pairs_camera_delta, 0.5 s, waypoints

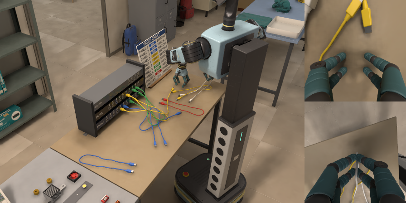R 417 -168 2205, 0 81 59, 65 45 -62, 0, tips 19 -3 131, 19 8 132, -19 5 131, -19 -4 131. L 210 -131 2223, -1 81 59, -84 -32 44, 38, tips 19 27 131, 19 -27 131, -19 -27 131, -19 26 131. Base. Camera 1219, 0 -81 -59

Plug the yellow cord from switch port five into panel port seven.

R: position x=+0 y=+0 z=+0 thumb thumb_x=+0 thumb_y=+32 thumb_z=-25 index index_x=+0 index_y=-45 index_z=-40 middle middle_x=+0 middle_y=-41 middle_z=-39 ring ring_x=+0 ring_y=+41 ring_z=-39 | L: position x=-20 y=-2 z=-41 rotation rx=-0.2 ry=-0.2 rz=+0.0 grip=+1 thumb thumb_x=+0 thumb_y=+0 thumb_z=+0 index index_x=+0 index_y=+0 index_z=+0 middle middle_x=+0 middle_y=+1 middle_z=+0 ring ring_x=+0 ring_y=+0 ring_z=+0 | base forward=+0 left=+0 turn_left=+0.0
